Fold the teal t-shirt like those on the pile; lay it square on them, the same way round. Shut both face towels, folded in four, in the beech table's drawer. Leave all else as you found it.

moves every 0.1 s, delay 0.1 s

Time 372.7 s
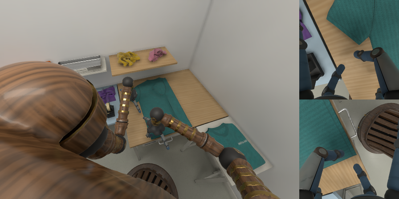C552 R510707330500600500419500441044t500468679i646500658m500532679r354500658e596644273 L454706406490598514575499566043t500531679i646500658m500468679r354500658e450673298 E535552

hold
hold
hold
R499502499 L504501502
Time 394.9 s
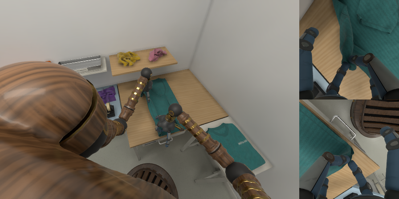C552 R522707334479598495406479472000t500490674i616500677m500508673r385500677e603652258 L487696429491596527593499536000t500512677i615500677m500491675r385500677e450665323 E535552

R488502495502496496500 L475508489499493500500t500490494m500513492
R490501496501496496500 L481507491500493500500e496503492
R494501498501496497500 L487504494500493499500
R498501499501498498500 L494501497
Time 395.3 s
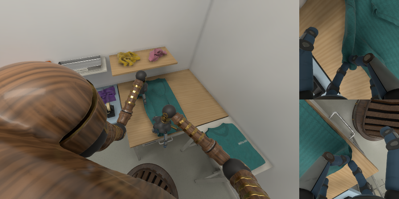C552 R518708333485599495407485466000t500490674i616500677m500508673r385500677e600651262 L477699425489596525589498546000t500512677i616500677m500492676r384500677e449668316 E535552

L499500498
R500499498 L501499498500500501500
hold
hold
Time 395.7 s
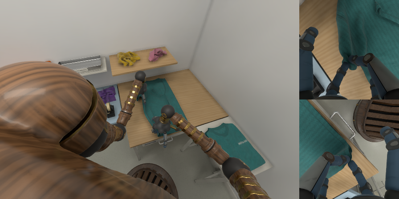C552 R517708333486599496407486465000t500490674i616500677m500508673r385500677e600650263 L476700425489596525588498548000t500512677i616500677m500492676r385500677e449668315 E535552

hold
L499499499
hold
hold
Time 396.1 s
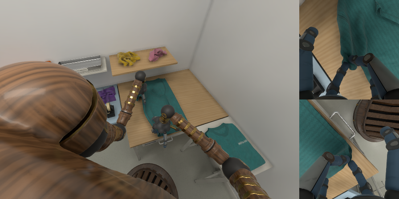C552 R517708333486599496407486465000t500490674i616500677m500508673r385500677e600650263 L476700425489596525588498548000t500512677i616500677m500492676r385500677e449668315 E535552

hold
R503499499500501502500 L505497501500503500500
R505498500499503503500 L510495503500505501500
R508497502498504504500 L517492506500506501500
R511496503498504504500 L523491508501507501500
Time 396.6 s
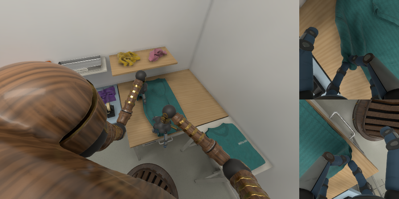C552 R518708333484599495407483467000t500490674i616500677m500508673r385500677e601651261 L478699426489596525590499544000t500512677i616500677m500492676r385500677e449668317 E535552

R514496503499504504500 L527490510501507501500
R514497503499504504500 L529491511500507500500
R514497503499504503500 L528492511500507500500
R514498503499504503500 L526494510501507500500t500489493m500514491
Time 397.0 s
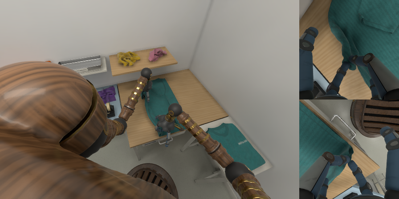C552 R523707335478597494407477473000t500490674i616500677m500508673r385500677e603652258 L489695431491596527594500535000t500512677i616500677m500492675r385500677e450664325 E535552

R514499503499504504500 L524497509501507500500t500490494m500513492e503490518
R515501503499504505500 L522501509500508501500
R516503504499503505500 L521504508499508501500t500489493m501514491
R516504504499503504500 L522505508499508501500t500490494i499500500m501513492
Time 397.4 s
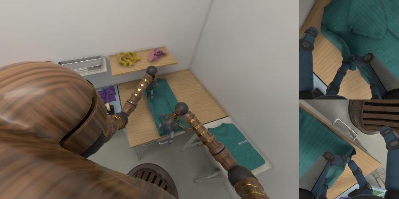C552 R529707337471596494407471479000t500490674i616500677m500508673r385500677e605653254 L500695435492596527597501524000t500512677i616500677m499492675r385500677e452660332 E535552

R515505504499503504500 L521507508500508501500t500488492m501516489
R515505503499503504500e506500494 L519507507500507500500t500489493m501514491
R514506502500504504500e505500494 L518508506500507500500t500486491m501518488
R513506502500504504500e503501494 L518508506500507501500t500484490i501500500m501522485
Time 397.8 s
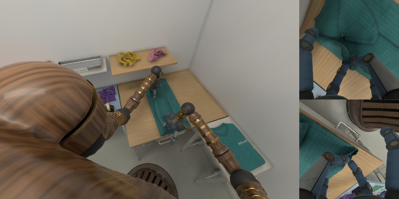C552 R536709339465593494408464484000t500490674i616500677m500508673r385500677e607654250 L509699439493596527599503513000t500511677i615500678m499492675r385500677e455657338 E535552

R511506502500503504500e501502495 L517509505500506500500t500486491i500500499m501518488r501500500
R510506502500502503500 L516509505499506500500t500484490m501521485
R509507501499502503500 L515509505499505500500t500481488m501525482
R508508501499503503500 L514510504500505500500t500484490m501521485
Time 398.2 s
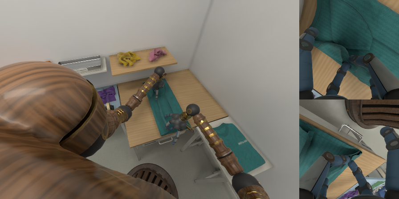C552 R540712341459591495409459488000t500490674i616500677m500508673r385500677e607655247 L516703443495596526600505503000t500511677i614500677m499492675r386500678e458654342 E535552

R507509501500503503500 L514510504500505499500t500485490i500500501m501520486
R507509500500502503500 L512510503500504499500t500484489m501522485
R507509500500503503500 L510510502500504500500t500481488i500500501m501525482r499500500
R507510500500504503500 L510511501499505500500t500482488m501524483e505493509
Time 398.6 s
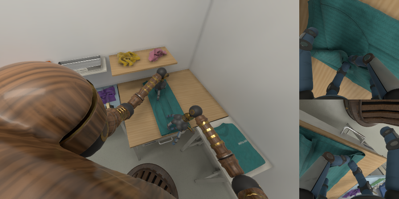C552 R543716342455589496411455492000t500490674i616500677m500508673r385500677e607656245 L522708445497597525600504496000t500511677i615500677m499492675r386500678e461652345 E535552

R506511500500503503500 L510511502499505499500t500488493i497500501m501516490r502500501
R505510500500503503500 L507510502499504499500t500489493i498500500m501514491r502500501
R503506499 L504506500t500490494i499500500m501513492
L502500499501501500500i502500499r500500499
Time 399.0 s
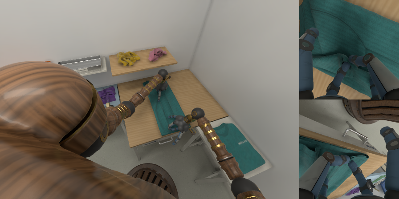C552 R546721343450587498413450497000t500490674i616500677m500508673r385500677e605658242 L526714446499597523599504489000t500511677i613500678m499492676r386500678e462650347 E535552

Lr499500499
Lt500490494
Lt500492495m501511494
L501499498t500494496i501500500m501508495r499500500
